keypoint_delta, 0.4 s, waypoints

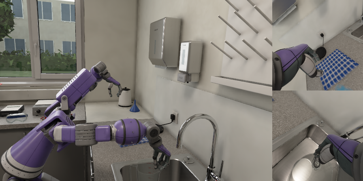R 130 559 868, -19 98 -9, 89 21 40, 0, tips 15 38 124, 22 49 125, 4 52 124, -12 51 120. L -144 298 1333, 0 100 0, -96 0 -28, 36, tips 15 -21 125, 21 -72 126, 4 -72 125, -12 -73 122. Camera 1524, 1 19 98, 100 -4 0

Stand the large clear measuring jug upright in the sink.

R499577500t505528487i497483492m500494497r500500500 L500500500504500501496500499t500500500i500500500m500500500r500500500
